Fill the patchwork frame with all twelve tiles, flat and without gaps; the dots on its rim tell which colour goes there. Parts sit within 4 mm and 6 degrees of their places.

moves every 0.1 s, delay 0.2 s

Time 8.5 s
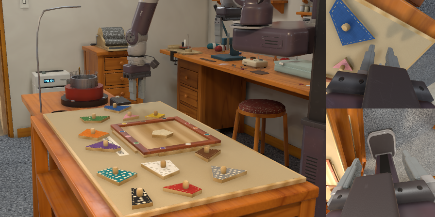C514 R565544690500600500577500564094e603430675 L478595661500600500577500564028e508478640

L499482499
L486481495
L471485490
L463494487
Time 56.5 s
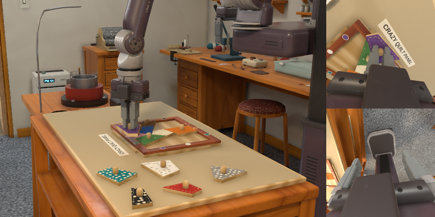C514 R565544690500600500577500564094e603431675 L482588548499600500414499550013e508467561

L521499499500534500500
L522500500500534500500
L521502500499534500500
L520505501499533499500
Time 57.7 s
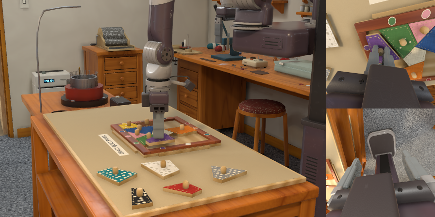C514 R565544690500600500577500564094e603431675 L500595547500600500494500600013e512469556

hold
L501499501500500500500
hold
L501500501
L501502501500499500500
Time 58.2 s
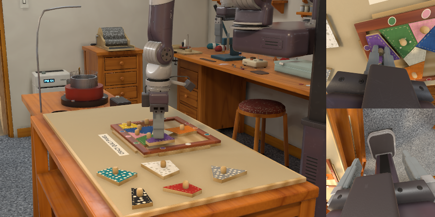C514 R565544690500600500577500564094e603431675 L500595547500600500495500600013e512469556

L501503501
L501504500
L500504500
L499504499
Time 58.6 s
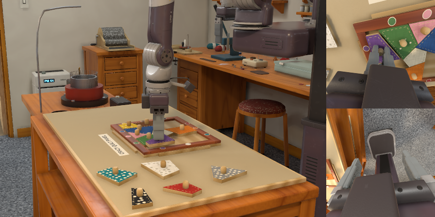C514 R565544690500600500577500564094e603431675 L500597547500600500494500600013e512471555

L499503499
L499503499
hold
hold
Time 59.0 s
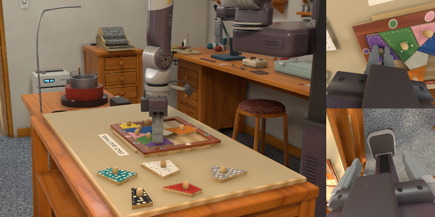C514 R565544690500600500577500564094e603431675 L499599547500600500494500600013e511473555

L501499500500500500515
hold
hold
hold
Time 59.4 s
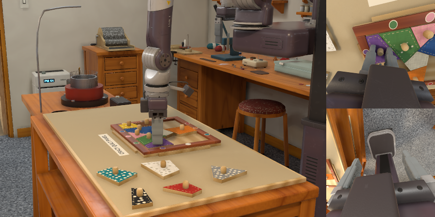C514 R565544690500600500577500564094e603431675 L499599547500600500494500600028e511473555

L501498500
L501489500
L500480498
L494475490
L486475481
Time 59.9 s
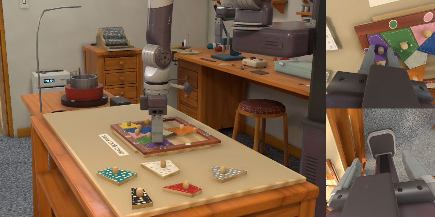C514 R565544690500600500577500564094e603431675 L499595547500600500494500600028e512469556

L482485477500501500500
L483498477
L488506484
L494508492
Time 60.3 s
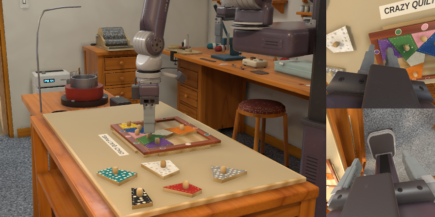C514 R565544690500600500577500564094e603431675 L492589537500600501495499600028e514467554

hold
L501500500
hold
hold
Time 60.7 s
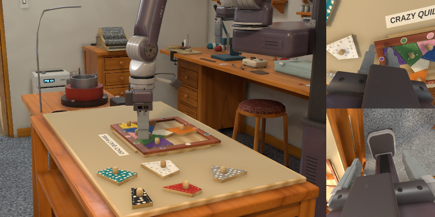C514 R565544690500600500577500564094e603431675 L490591535500600500495500600028e513470553

B499500500
B493502500
B482505500
B470508500
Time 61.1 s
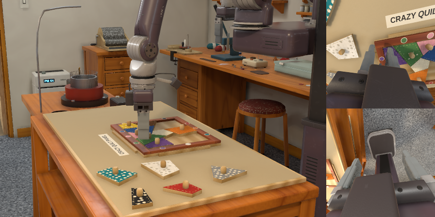C514 R565545690500600500577500564094e604431674 L490591535500600500495500600028e513470552

B459512501
B450514501
B443516501
B440517501
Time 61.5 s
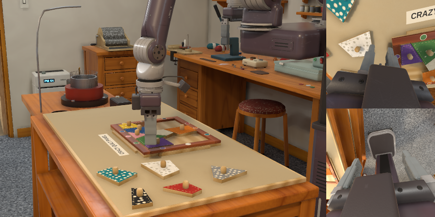C514 R572544673500600500576500565094e611430658 L498591518500600500495500600028e521470535

B441517501
B443515501
B449514501
B457512500
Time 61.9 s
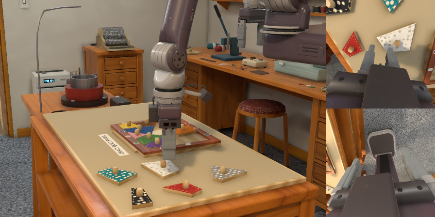C514 R585544645500600501576500565094e622431634 L511591490500600501494499600028e532470511

B467509500
B479506500
hold
hold
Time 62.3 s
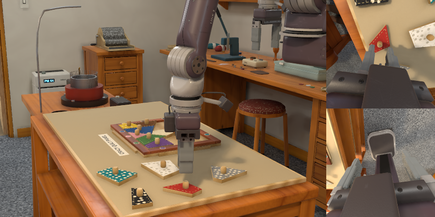C514 R591544633499600501576500565094e628431620 L516591478500600501494499600028e539470497

hold
hold
hold
hold
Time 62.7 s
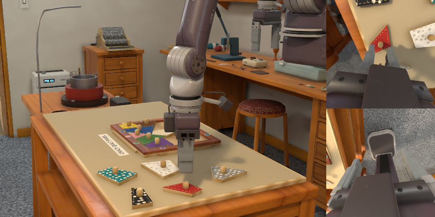C514 R590545635500600500576500565094e628431620 L515591479500600500494500600028e539470497

hold
hold
hold
hold
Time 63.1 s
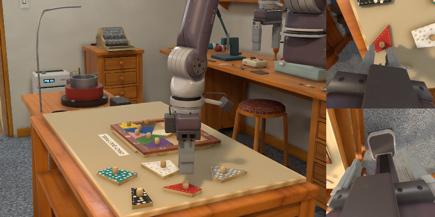C514 R590544634500600500576500565094e628431620 L516591479500600500494500600028e539470496

L501508502
L502517503
L502520502
L501517501
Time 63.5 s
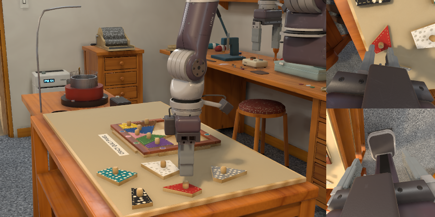C514 R590544634500600500576500565094e628431620 L516595479500600500494500600028e538473496

L501512501
L501506501
hold
hold
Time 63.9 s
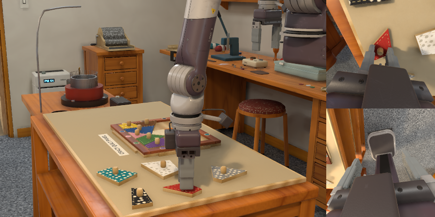C514 R590544634500600500576500565094e628431620 L516601480500600500494500600028e537479495

L501499500500500500472
hold
hold
hold
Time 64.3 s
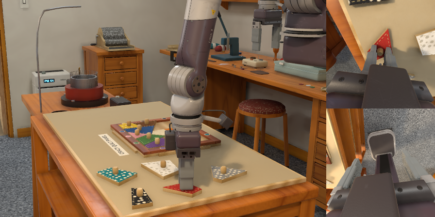C514 R590544634500600500576500565094e628431620 L516601480500600500494500600013e537479495

L501498500
L501490500
L501481503
L501474514500501500500
L501471528500502500500
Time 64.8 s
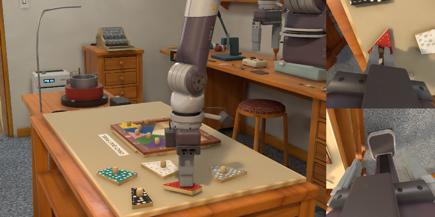C514 R590544634500600500576500565094e628431620 L516597480500600500494500600013e537475496

L500479542500503500500
L500490552500504500500
L500496556501504500500
L501499558501504500500
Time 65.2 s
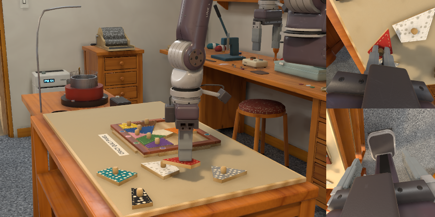C514 R590544634500600500576500565094e628431620 L516588496500600499499501600013e535465507

L501500557501504500500
L501499557501504500500
L501499557501504500500
L500499557500505500500
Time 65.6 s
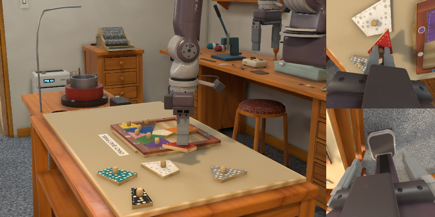C514 R590544634500600500576500565094e628431620 L515588524500600500505500600013e529462525

L499499557500505500500
L499499556500504499500
L499499556500504500500
L499498557500504500500
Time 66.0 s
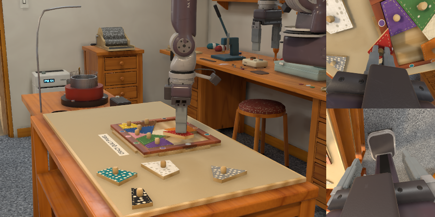C514 R590544634500600500576500565094e628431620 L515589546500600500511500599013e526462545

L499498557500504500500
L499499557500505500500
L500499555500505500500
L500499552501504500500
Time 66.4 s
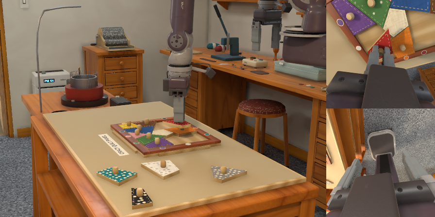C514 R590544634500600500576500565094e628431619 L515588571500600499518501598013e529463566

L500501547501503500500
L501504540501503500500
L501509529
L501513519
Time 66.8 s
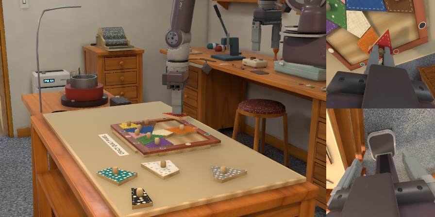C514 R590544634500600500576500565094e628431619 L514589591500600499523501597013e533466580

L501513510501501501500
L501510503
L500505500500500500500
hold
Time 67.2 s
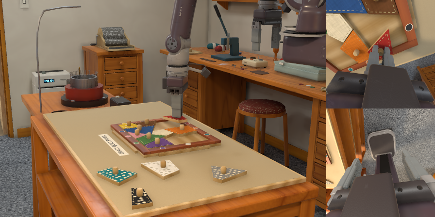C514 R590544634500600500576500565094e628431619 L514595596500600500524500597013e533471584

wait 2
L502499500
L502500499
L502502499
L502503499
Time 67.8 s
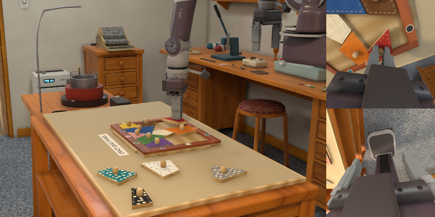C514 R590544634500600500576500565094e628431619 L514596596500600500524500597013e533472584

L502504500
L502504500
L502504499
L502503499
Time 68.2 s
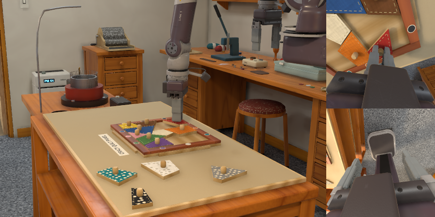C514 R590544634500600500576500565094e628431619 L515598596500600500524500597013e532474584

hold
L501500500
hold
hold
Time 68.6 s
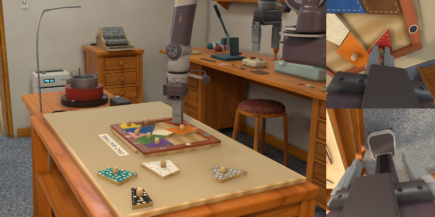C514 R590544634500600500576500565094e628431619 L515599596500600500524500597013e532475584

L501499500500500500515
hold
hold
hold
L502497500
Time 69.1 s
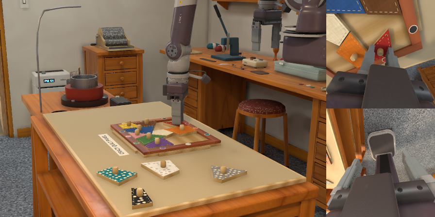C514 R590545634500600500576500565094e628431619 L515599596500600500524500597028e532475584

L502489499
L501481497
L498475484500501500500
L495474468500502500500
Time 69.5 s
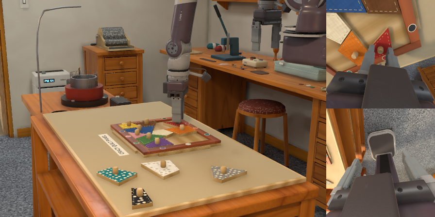C514 R590545634500600500576500565094e628431619 L515595595500600500524500597028e533471583

L492483454500502500500
L491494445500502500500
L490499441500502500500
L490500441499502500500
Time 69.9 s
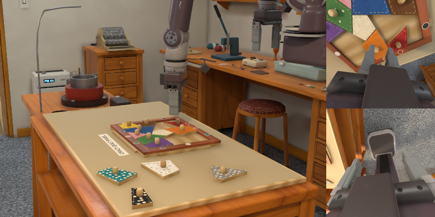C514 R590544634500600500576500565094e628431619 L511588577500600501527499596028e530463569

L490499441499503500500
L490499441
L490499441499502501500
L490500441499502501500
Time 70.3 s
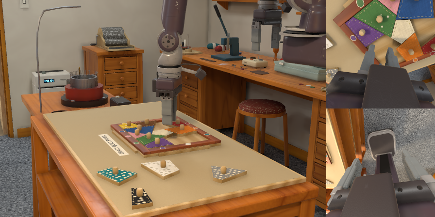C514 R590544634500600500576500565094e628431620 L506588549500600501530499595028e525463549

L491500441499502500500
L490499441499503500500
L490499441
L490499441499502500500
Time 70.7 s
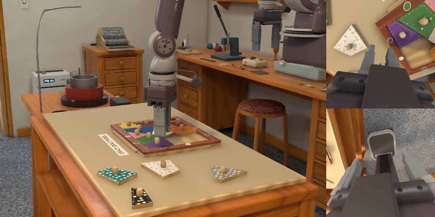C514 R590544634500600500576500565094e628431620 L502588526500600501533499594028e526465530

L490500441499502500500
L490500441499503500500
L490499441
L490499441499502501500
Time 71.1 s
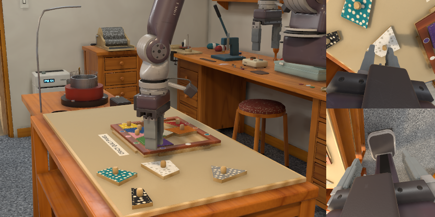C514 R590544634500600500576500565094e628431620 L496588498500600501537499593028e528469513

L491502444499502501500
L492505450499502500500
L493510461499502500500
L496515473
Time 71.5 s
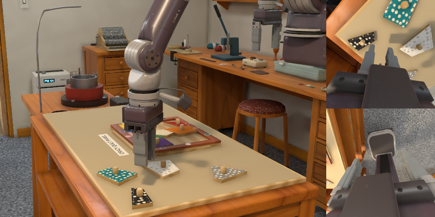C514 R590544634500600500576500565094e628431620 L492589477500600501539499592028e531479501

L498515485
L500512495
L500506499
hold
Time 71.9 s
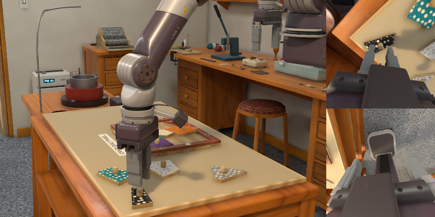C514 R590544634500600500576500565094e628431620 L491595469500600501540499592028e532488497

L501499500
hold
L501500500
L501507501
L502514502499501500500
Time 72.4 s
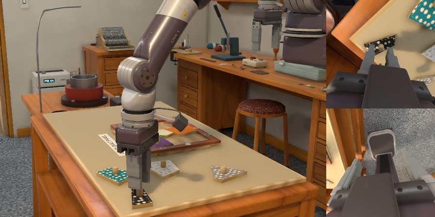C514 R590544634500600500576500565094e628431620 L491596469500600501540499592028e532489497

L502513501
L502507501500500500472
hold
hold
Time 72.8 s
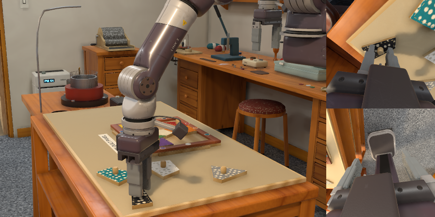C514 R590544634500600500576500565094e628431620 L491601470500600500541500591027e531493497

L501499500
L501498500
L501490501
L501480503
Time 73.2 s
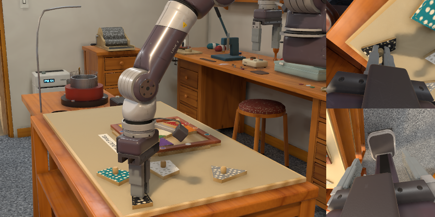C514 R590544634500600500576500565094e628431620 L491601470500600500541500591013e531493497

L503472515500497500500
L505470530500492500500
L507479545500486500500
L508490556501482500500
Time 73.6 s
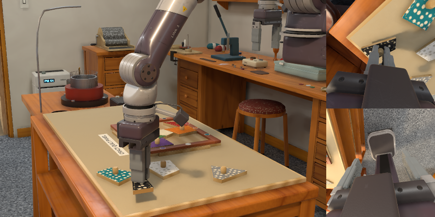C514 R590544634500600500576500565094e628431620 L492591476499600499536501593013e531480501

L508496560501479500500
L508499559501478499500
L508500559501479499500
L508499559501479500500
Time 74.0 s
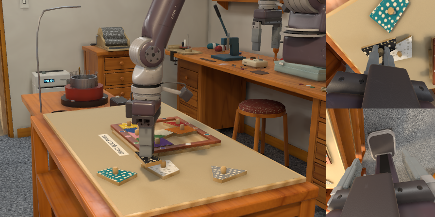C514 R590544634500600500576500565094e628431620 L495588504500600499502501600013e528470514

L508499560501478501500
L508499560501478500500
L508499560501478500500
L509500559501478500500
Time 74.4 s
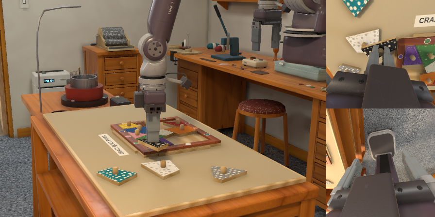C514 R590544634500600500576500565094e628431620 L497588526500600499474501597013e525466531

L509499559501479500500
L508499559501479500500
L508499559501478500500
L508499560501478500500
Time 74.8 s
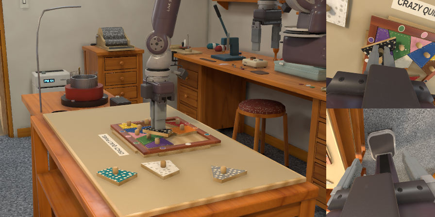C514 R590544634500600500576500565094e628431619 L500588552500600499445501583013e525465550

L508499560501479500500
L508500559501479501500
L508500558501479501500
L508499556502479500500
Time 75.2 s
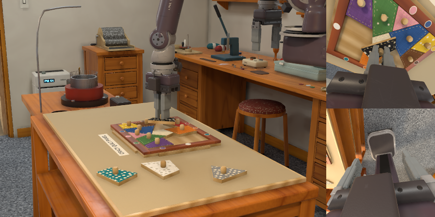C514 R590544634500600500576500565094e628431619 L503588578500600499421501561013e529466568

L507500550501481500500
L506503543501484500500
L505509532501489500500
L504514521501493500500
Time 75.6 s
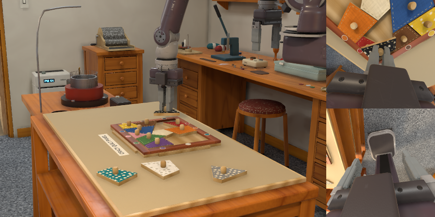C514 R590544634500600500576500565094e628431619 L506589601500600499406500535013e533470582

L502513511
L501510504
L501505501
hold
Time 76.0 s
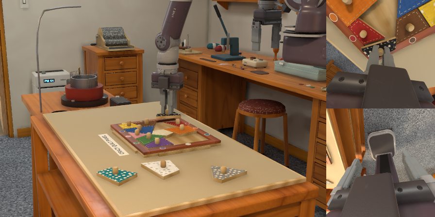C514 R590544634500600500576500565094e628431619 L507595605500600500405500531013e534476586

hold
hold
L501500500
L500502501
L500503501
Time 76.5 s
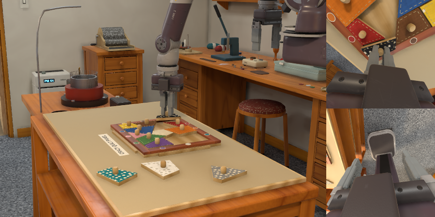C514 R590544634500600500576500565094e628431619 L507595606500600500405500531013e534476586

L501503500
L501504499
L501504499
L501503500500501500500
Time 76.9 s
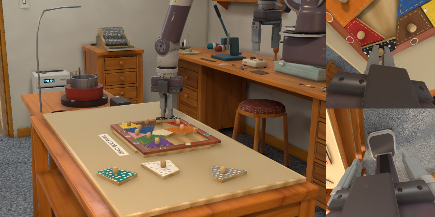C514 R590544634500600500576500565094e628431619 L506597606500600500405500531013e533478587

L501502500
L502501500
hold
hold
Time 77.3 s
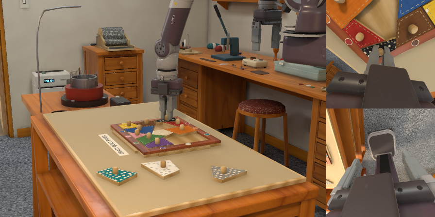C514 R590544634500600500576500565094e628431619 L506599606500600500405500532013e533480587

hold
hold
L501499500500500500515
hold
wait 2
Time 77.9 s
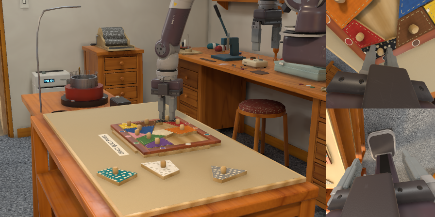C514 R590544634500600500576500565094e628431619 L506599606500600500405500532028e533480587

L501497500
L501490499
L501482497
L501475485
Re500500501 L500474471e496471482
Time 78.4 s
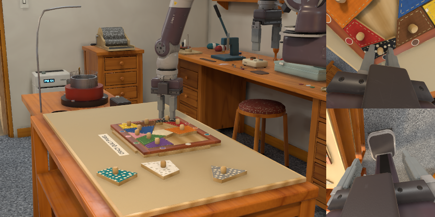C514 R590545634500600500576500565094e628431619 L506596606500600500405500532028e533476586

L500483457
L500493447500500500500
L500498443
L499499443
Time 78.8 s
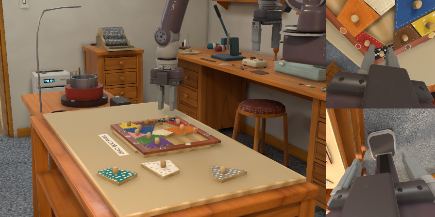C514 R590544634500600500576500565094e628431619 L506588591500600500405500532028e531466575

L500499443
L500499444
L500499444
L500500443
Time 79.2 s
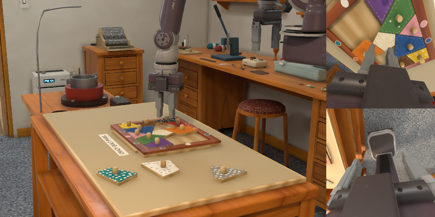C514 R590544634500600500576500565094e628431619 L505588567500600501405500532028e526464558

L499500443
L499499443
L499499443
L499500444
